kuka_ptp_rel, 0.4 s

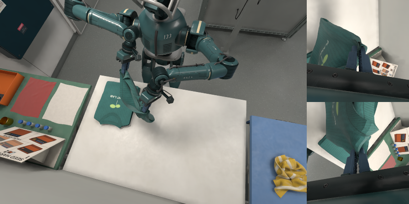R joints 142 31 -103 126 -75 90 21, 367 -119 1186, 49 -20 -85, 78 -33 53, 7. L joints 115 31 -92 92 93 -74 -52, 548 65 1192, 47 -24 -85, 76 -38 53, 6. Torso joints 417. Base. Camera 741 209 1886, -32 -16 -93, -29 95 -6

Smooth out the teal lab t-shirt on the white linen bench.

R: PTP_REL {A1 -0.03, A2 0.09, A3 -0.04, A4 0.02, A5 -0.05, A6 -0.02, A7 -0.06}
R: GRIP(7.3)
L: PTP_REL {A1 -0.02, A2 -0.10, A3 -0.02, A4 -0.10, A5 0.00, A6 -0.01, A7 -0.01}
L: GRIP(6.0)
SET_base({forward -5.6, left 70.0, turn_left -0.94})
